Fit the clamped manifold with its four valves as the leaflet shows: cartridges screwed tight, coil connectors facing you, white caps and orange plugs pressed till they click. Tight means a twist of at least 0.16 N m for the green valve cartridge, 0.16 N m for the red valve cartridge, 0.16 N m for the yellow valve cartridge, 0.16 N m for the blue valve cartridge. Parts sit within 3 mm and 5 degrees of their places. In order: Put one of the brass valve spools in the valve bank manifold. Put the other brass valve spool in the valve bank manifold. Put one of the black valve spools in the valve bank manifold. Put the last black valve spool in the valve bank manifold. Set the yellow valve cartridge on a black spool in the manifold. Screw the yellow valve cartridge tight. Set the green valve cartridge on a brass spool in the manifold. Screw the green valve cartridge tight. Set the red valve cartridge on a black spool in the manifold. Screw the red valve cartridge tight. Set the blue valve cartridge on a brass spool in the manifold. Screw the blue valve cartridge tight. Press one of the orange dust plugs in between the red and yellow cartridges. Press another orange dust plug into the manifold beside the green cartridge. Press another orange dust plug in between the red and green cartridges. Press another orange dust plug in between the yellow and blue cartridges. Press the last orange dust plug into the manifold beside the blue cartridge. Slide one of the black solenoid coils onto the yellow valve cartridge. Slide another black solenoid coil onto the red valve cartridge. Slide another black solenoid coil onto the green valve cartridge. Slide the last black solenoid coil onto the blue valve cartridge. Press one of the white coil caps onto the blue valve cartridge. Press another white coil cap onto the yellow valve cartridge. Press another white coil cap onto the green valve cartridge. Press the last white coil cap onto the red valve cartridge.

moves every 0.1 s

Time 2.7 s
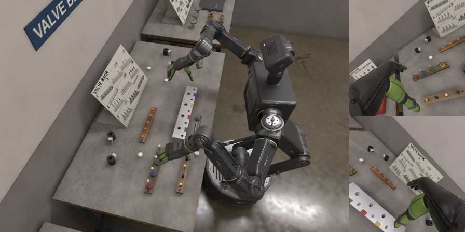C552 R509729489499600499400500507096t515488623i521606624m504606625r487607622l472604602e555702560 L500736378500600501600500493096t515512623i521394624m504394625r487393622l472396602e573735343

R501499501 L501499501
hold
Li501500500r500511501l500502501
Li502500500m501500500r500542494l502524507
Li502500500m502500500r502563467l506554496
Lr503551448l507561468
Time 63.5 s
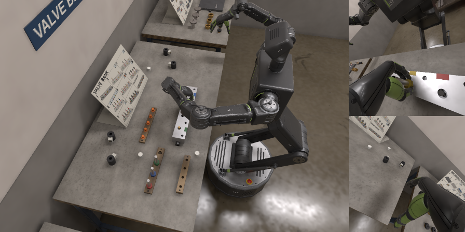C552 R577746619500600500403500524096t515488623i523606624m506606625r490540566l479539560e668733613 L518785494499600501407500464019t515471624i524438624m505436626r490457556l478458551e529725423

L499499500500551499500e496501550
L499499500499551500500i498509498m500515494
L499499501499551500500e502495544
L500498501499541500500
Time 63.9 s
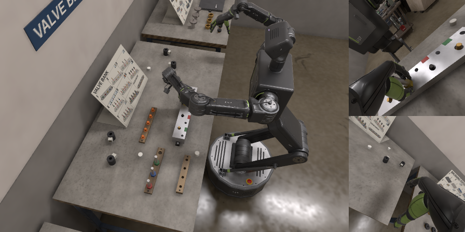C552 R577746619500600500403500524096t515488623i523606624m506606625r490540566l479539560e668733613 L517785494500600500407500537019t514471624i523438625m506436626r490457556l478458551e529725441

L500498501499521500500
hold
L501499500
hold
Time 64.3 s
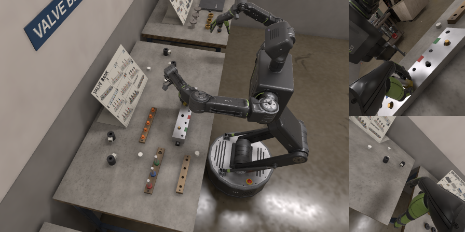C552 R577746619500600500403500524096t515488623i523606624m506606625r490540566l479539560e668733613 L517785494500600500412500548019t514471624i523438625m506436626r490457556l478458551e529725445

L500499499500500500500
hold
hold
L501499500
Lt499486496i499505498m500511496
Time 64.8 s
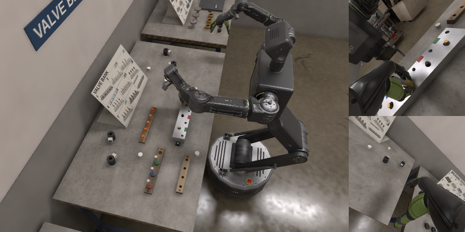C552 R577746619500600500403500524096t515488623i523606624m506606625r490540566l479539560e668733613 L517785494500600500412500548019t513471624i523438625m506435626r490457556l478458551e529725445

L501499501500497500500t500497499i500501499m500503499
L502499501500495500500t500501500i500498500m500499500
L502499501t500503500i500497500m500497500
L501499501501491499500t500506500i500493501m500494500r500500501l500500501
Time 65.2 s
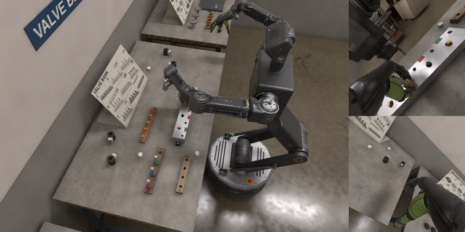C552 R577746619500600500403500524096t515488623i523606624m506606625r490540566l479539560e668733613 L517785494500600500410500544025t513473624i524435625m506432626r490457556l478458551e529725445

L501499501501471499500t501509500i500490500m500491499r500502504l500502504
L501499499500453500500t501506500i500490500m500494499r500501503l500501503e498503467
L501499498500446500500t501502500i500495500m501498499r500502506l501502505
L501498498500445500500i500499500l501500503e502497453
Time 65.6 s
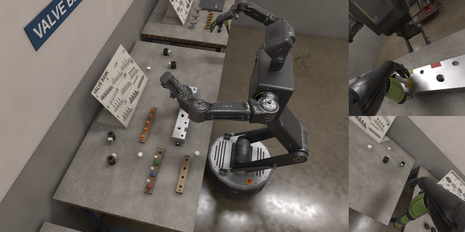C552 R577746619500600500403500524096t515488623i523606624m506606625r490540566l479539560e668732613 L517785495499600500402499478040t514480624i524425625m506426625r490459561l478460556e529726432

L501498498500445499500i500502500r500500504l500500503
L501498499501444499500t501500500m500501500r500500502l500500502e510492448
L501498499501444500500r500500502
L501498499501446500500r500500502
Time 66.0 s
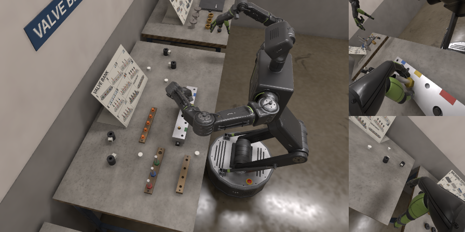C552 R577746619500600500403500524096t515488623i523606624m506606625r490540566l479539560e668733613 L517785494499600499451499413038t515480624i524427625m506427625r490459565l478460558e532723412

L501499499501452500500r500500502l501500501e513479471
L501499500501458500500e512466484
L501499500501464500500
L501499499501472500500l500501501e508466503
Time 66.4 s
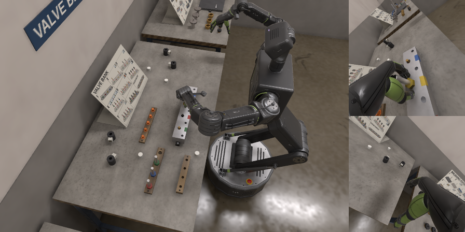C552 R577746619500600500403500524096t515488623i523606624m506606625r490540566l479539560e668733613 L517785495500600500508500400038t515480624i524427625m506427625r490459566l479460559e537711404

L501499499501477500500
L500499499500479500500
L501499499500480500500e506471516
L501499499500479500500e503486509
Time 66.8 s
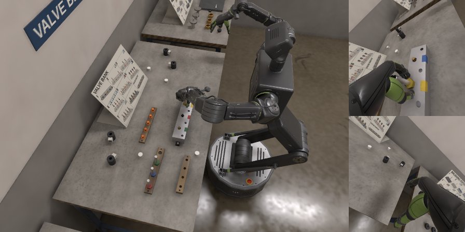C552 R577746619500600500403500524096t515488623i523606624m506606625r490540566l479539560e668733613 L517785495500600499538499407038t515480624i524427625m506427625r490459566l479461560e540697409

L501499499501475500500e497509497
L499499499501471500500e493524491
L498498499501469501500e491528495
L499498499501465501500
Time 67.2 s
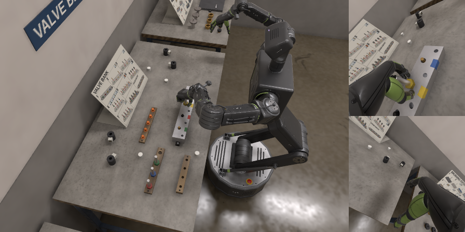C552 R577746619500600500403500524096t515488623i523606624m506606625r490540566l479539560e668733613 L517785494500600500573500432038t515480624i524427625m506427625r490459566l479461560e538704407

L500498500501457500500
L501499501501450500500e487502540
L501499501500447500500e489497551
L500499500500445499500
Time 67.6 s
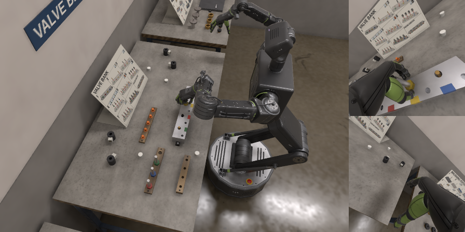C552 R577746620500600500403500524096t515488623i523606624m506606625r490540566l479539560e668733613 L517784495500600501600500500038t515480624i524427625m506427625r490459566l479461560e533706421

L501501499500444499500e495501553
L502500499500444499500e498502551
L502500499499445499500
L502500499499445499500e500511537
